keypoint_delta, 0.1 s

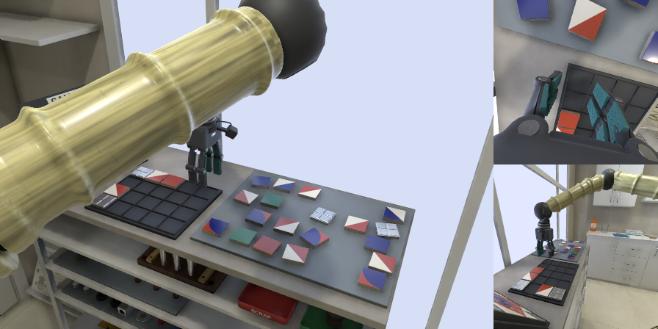R -102 565 944, 0 100 0, -47 0 -88, 58. Camera 630, 0 50 87, 100 -1 0

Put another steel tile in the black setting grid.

R556500479501500498499500499
